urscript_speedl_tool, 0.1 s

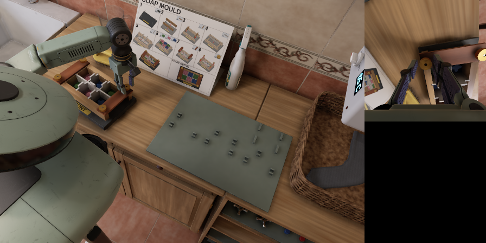R -163 809 720, -1 100 0, -72 0 -70, 36. Base. Camera 911, 6 82 57, 100 -7 0

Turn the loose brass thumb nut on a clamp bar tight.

speedl(in_tool([0.000, 0.000, 0.000, -0.02, -0.01, -2.06]), a=5)
rq_move(177)
set_base([0.000, 0.000, 0.00])
